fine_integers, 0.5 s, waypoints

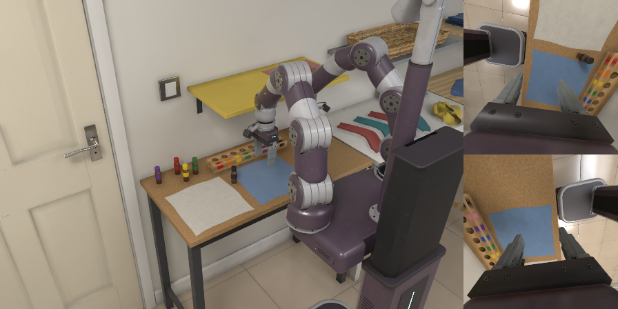R 416 -104 182, 0 1 -100, -100 1 0, 70. L 417 76 184, -1 0 -100, 100 -1 -1, 70. Base. Camera -604 866 1027, 71 -45 -54, -55 -84 -2
41598,-10445,18215,-22102,22254,87,7027,41702,7574,18353,-22251,-22016,147,6991,0,0,0

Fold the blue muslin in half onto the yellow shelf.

42534,-10696,6781,-21850,22515,104,7027,42933,7435,6969,-22500,-21876,111,6991,-4,-5,0
